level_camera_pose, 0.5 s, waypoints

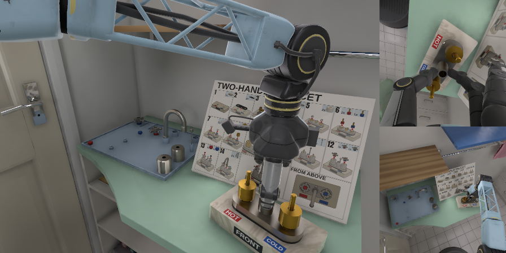R 159 317 385, 0 100 1, 36 -1 93, 22, tips 0 -24 176, 30 115 165, 0 22 177, -30 117 163. Camera 1250, 0 40 92, 100 1 0
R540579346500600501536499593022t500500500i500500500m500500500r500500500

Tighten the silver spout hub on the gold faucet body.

R540580346501600501594499535006t500508497i500498501m500488496r500486509
